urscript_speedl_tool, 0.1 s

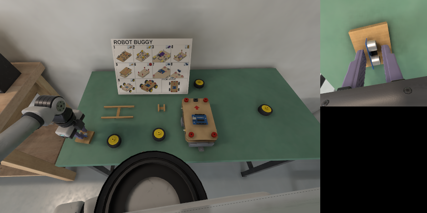R -363 592 270, 0 100 0, 15 0 99, 26. Base. Head -7 54. Camera 634, 0 81 58, 100 0 0

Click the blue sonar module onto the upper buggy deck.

speedl(in_tool([0.000, 0.000, 0.000, 0.00, 0.00, 0.00]), a=5)
rq_move(195)
set_base([0.000, 0.000, 0.00])
set_head([0.00, 0.00])
